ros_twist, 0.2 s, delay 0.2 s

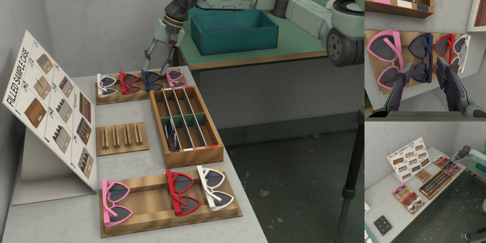R 789 -163 76, 41 11 -91, 88 23 42, 50. Base. Camera 583 1171 693, 8 -85 -52, -100 -7 -3

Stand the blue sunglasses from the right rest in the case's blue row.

twist: {linear: {x: 0.010, y: 0.002, z: -0.018}, angular: {x: 0.01, y: -0.01, z: -0.02}}
gripper: {position: 0.050}
cmd_vel: {linear: {x: 0.000, y: 0.000}, angular: {z: 0.00}}
